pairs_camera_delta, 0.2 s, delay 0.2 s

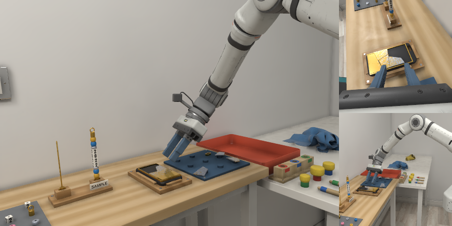R 3 121 841, -58 80 -12, -38 -13 92, 41. Camera 320, -5 -98 -17

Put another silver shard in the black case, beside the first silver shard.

position x=+98 y=-17 z=+21 rotation rx=+0.9 ry=+17.0 rz=+2.7
